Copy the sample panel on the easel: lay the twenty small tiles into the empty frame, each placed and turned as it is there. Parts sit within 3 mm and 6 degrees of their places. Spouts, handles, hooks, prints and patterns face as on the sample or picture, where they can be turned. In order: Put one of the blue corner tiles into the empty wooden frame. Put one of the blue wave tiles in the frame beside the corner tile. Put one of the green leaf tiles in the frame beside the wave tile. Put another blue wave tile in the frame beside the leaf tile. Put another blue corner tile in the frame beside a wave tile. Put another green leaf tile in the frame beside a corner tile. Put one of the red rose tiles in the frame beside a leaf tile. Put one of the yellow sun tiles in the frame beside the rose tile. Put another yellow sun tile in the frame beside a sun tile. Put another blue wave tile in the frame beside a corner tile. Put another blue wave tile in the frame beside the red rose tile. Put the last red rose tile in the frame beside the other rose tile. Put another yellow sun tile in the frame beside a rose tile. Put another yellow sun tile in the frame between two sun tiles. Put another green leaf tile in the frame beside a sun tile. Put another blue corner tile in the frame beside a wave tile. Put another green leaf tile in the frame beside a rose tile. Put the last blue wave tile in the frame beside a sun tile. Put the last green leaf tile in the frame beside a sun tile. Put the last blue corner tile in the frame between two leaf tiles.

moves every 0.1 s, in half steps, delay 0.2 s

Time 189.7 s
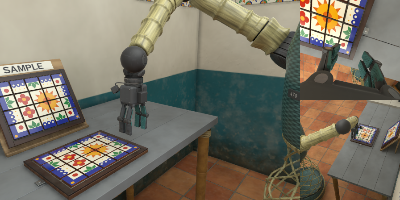C516 R488572441497600497562504578065e541450531

R535444542505500496500e542472544
R523464529503500497500
R511484516
hold
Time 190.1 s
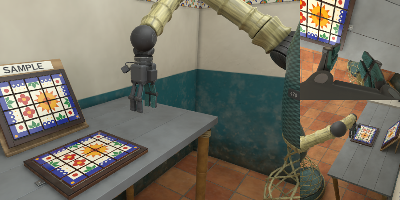C516 R496559450499600499562501578065e550444541

hold
R501500498
hold
hold
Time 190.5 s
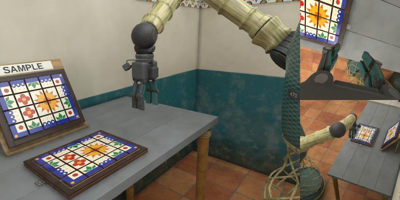C516 R496559450500600500562500578065e551443541

hold
hold
hold
hold
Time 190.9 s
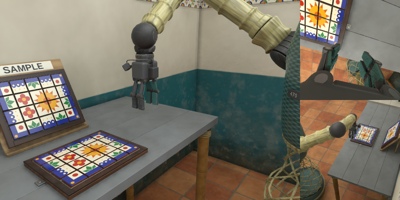C516 R496559450500600500562500578065e551443541

hold
hold
hold
hold
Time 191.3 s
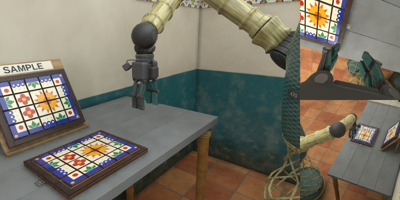C516 R496559450500600500562500578065e551443541

done
